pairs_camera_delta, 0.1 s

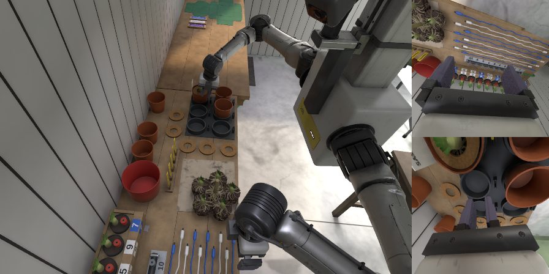R 0 -226 1253, -19 63 75, 98 18 10, 20. L 88 242 564, -6 65 76, 2 76 -65, 94. Base. Camera 956, 6 -65 -76

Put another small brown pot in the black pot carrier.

R: position x=-59 y=-7 z=+1 rotation rx=+0.1 ry=-0.1 rz=+0.1 | L: position x=+0 y=+0 z=+0 | base forward=+0 left=+0 turn_left=+0.0
